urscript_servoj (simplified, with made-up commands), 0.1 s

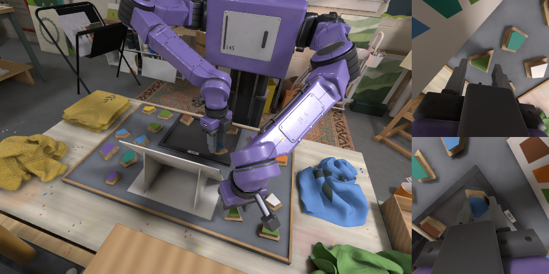R joints 103 16 62 100 -65 -67 34, 448 16 66, 5 11 -99, 91 -42 0, 32. L joints 93 8 55 39 -27 -89 -92, 643 134 61, -10 -8 -99, -62 79 0, 49. Torso joints 785. Base. Camera 930 149 552, -70 -25 -67, -37 93 4
right: servoj([1.8025, 0.2781, 1.0857, 1.7532, -1.1260, -1.1760, 0.5862])
right: rq_move(168)
left: servoj([1.6254, 0.1415, 0.9596, 0.6835, -0.4749, -1.5577, -1.6119])
left: rq_move(123)
set_torso([0.785])
set_base([0.000, 0.000, 0.0000])

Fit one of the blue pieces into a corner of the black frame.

right: servoj([1.7835, 0.2673, 1.0676, 1.7433, -1.1583, -1.1500, 0.5871])
right: rq_move(174)
left: servoj([1.6076, 0.1330, 0.9564, 0.6745, -0.4878, -1.5366, -1.6364])
set_base([0.000, 0.000, -0.0002])
